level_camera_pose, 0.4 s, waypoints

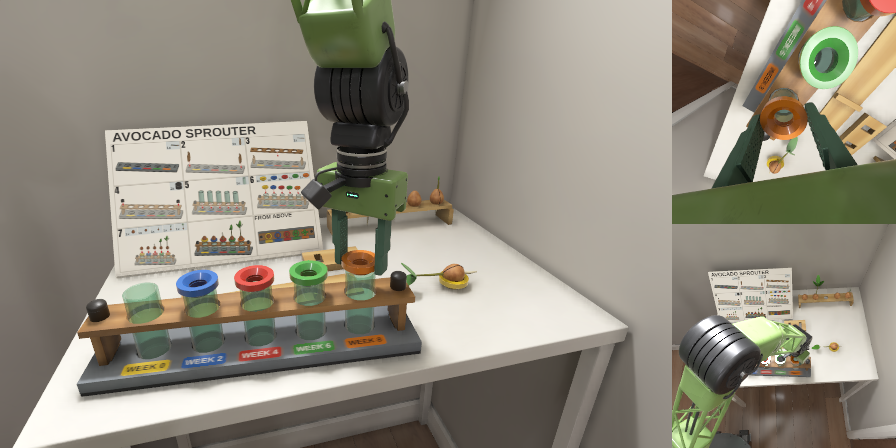R 33 276 486, 1 100 0, -85 0 52, 53. Base. Camera 402, 0 40 92, 100 1 0
R508569372501600500415500552053 B500500500

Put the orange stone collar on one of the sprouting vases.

R508571371501600500415500552041
